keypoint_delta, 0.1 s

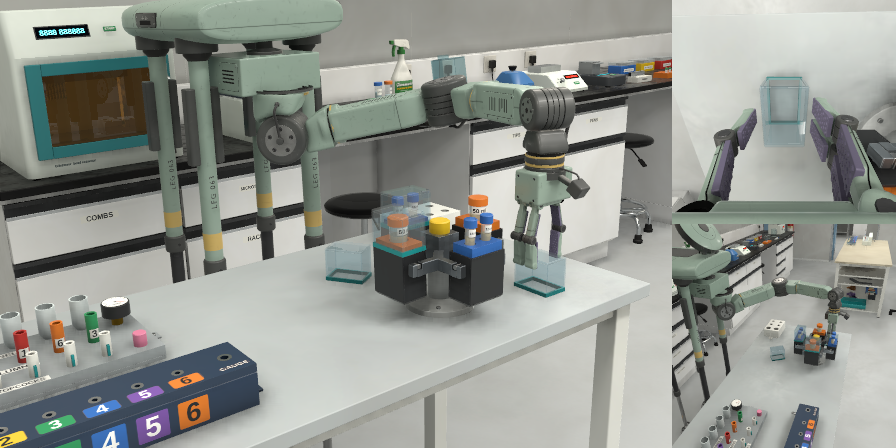R 334 435 1220, 0 100 0, -83 0 -56, 62. Base. Camera 1302, -1 29 96, 100 4 0

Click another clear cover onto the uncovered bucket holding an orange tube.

R500508500 B500500500
